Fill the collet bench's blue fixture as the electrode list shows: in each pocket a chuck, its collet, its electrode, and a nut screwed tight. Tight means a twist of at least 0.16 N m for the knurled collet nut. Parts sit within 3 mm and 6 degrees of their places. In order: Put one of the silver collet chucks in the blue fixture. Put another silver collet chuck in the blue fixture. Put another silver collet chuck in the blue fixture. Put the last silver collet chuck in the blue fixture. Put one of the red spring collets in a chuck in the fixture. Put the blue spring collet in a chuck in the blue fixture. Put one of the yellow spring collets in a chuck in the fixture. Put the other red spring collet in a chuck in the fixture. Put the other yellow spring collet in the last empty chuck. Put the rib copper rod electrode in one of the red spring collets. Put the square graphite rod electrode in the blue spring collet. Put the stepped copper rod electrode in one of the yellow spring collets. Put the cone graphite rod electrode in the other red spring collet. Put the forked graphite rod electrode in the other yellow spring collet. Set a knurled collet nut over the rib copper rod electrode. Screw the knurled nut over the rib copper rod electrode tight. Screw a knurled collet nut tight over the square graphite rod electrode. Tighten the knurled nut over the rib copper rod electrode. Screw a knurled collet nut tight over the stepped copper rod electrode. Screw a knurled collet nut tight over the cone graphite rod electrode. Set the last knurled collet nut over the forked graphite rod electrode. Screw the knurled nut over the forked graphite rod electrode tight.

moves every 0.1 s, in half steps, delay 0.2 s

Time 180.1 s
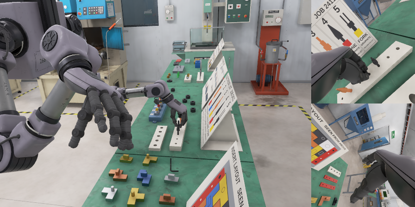C522 R475556346492582443589481459096t515488623i526605624m505606625r484606622l460602603e408583384 L524652544500600500407500536008t515468625i521444626m505446626r489460566l473462559e422604556

Lr500500497
Li499507498r500500497l500500498
Lt502490497i499508497l500500498
Lr500500497l500500498
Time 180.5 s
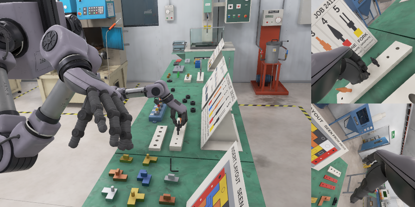C522 R475556346492582443589481459096t515488623i526605624m505606625r484606622l460602603e408583384 L524652544500600500407500536006t515465624i521443626m505446625r489460562l473462556e422604555

L500498500r500499497l500500498
L500486500
L500468500r500499497l500499498
L499446504500506500500
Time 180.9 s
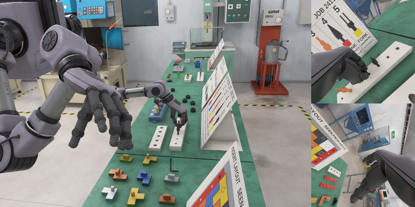C522 R475556346492582443589481459096t515488623i526605624m505606625r484606622l460602603e408583384 L524651544500600500407500536005t515465624i521444626m505446625r488459559l473462554e422604556

L496430513500514500500
L483424537500522500500t501489497r500499499l500499498
L470428558500526500500t501488496i499509497m500504499
L459440578500530500500t502486495m500504498r500498499
